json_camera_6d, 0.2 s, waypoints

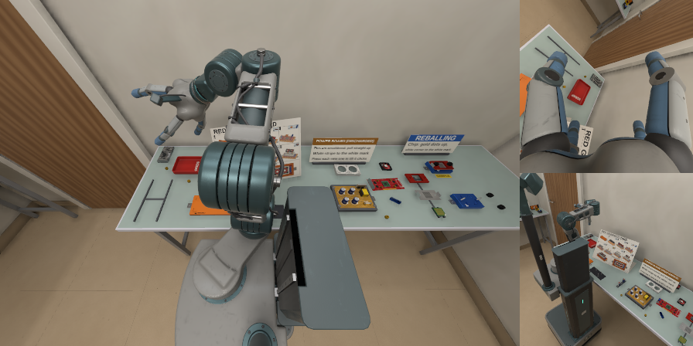R -267 -176 523, -76 11 64, 17 -92 36, 160, tips 0 -93 158, 93 0 158, 0 93 158, -93 0 158. Base. Head -90 52. Camera 746, 0 -62 -79
{"arm": {"position": [-0.267, -0.176, 0.523], "rotation": [-0.624, -0.385, -0.680, 0.169, -0.916, 0.364], "gripper": 0.160, "thumb": [0.000, -0.093, 0.158], "index": [0.093, 0.000, 0.158], "middle": [0.000, 0.093, 0.158], "ring": [-0.093, 0.000, 0.158]}, "base": [0.000, 0.000, 0.000], "head": [-1.571, 0.907]}

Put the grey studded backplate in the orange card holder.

{"arm": {"position": [-0.259, -0.179, 0.537], "rotation": [-0.665, -0.356, -0.656, 0.170, -0.928, 0.331], "gripper": 0.160, "thumb": [0.000, -0.093, 0.158], "index": [0.093, 0.000, 0.158], "middle": [0.000, 0.093, 0.158], "ring": [-0.093, 0.000, 0.158]}, "base": [0.000, 0.000, 0.000], "head": [-1.570, 0.907]}
